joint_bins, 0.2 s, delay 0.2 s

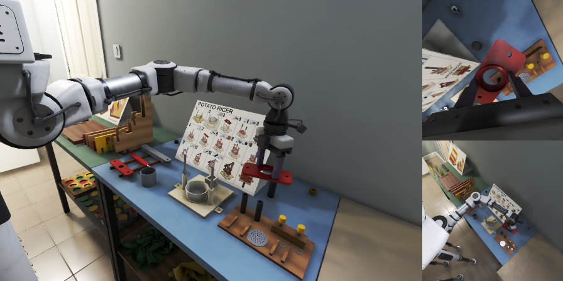R joints 2 99 95 87 -99 -85 -49, 636 -409 149, 0 0 -100, -65 -76 0, 65. Torso joints 639. Base. Camera 66 -458 456, 85 37 -38, 42 -91 6

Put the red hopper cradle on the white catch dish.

107 132 119 154 125 125 147 129 128 128 128 128
